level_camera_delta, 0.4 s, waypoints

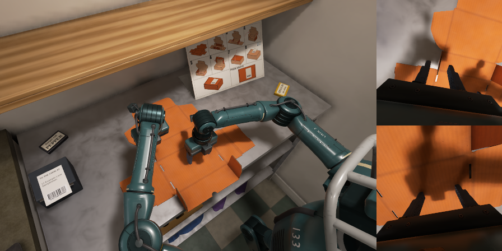R 70 736 430, 0 100 0, 84 0 54, 76. L -114 652 431, -15 96 22, 84 1 54, 42. Base. Camera 751, 3 79 62, 100 -4 0

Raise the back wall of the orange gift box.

R504504494500500499501 L503501494500500500500 B500500500
